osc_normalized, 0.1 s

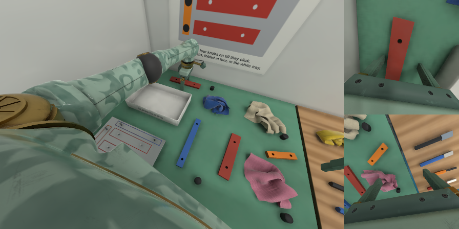R 457 -340 942, 0 0 -100, 0 -100 0, 110. L 670 304 812, 0 -1 -100, -98 -19 0, 88. Base. Head 35 55. Camera 154 41 1291, 47 33 -82, 57 -82 0

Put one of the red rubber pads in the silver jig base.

[0.000, 0.000, 0.000, 0.000, 0.000, 0.000, -1.00, -0.002, 0.004, 0.006, 0.001, 0.004, 0.012, -0.45, 0.000, 0.000, 0.000, 0.000, 0.000]
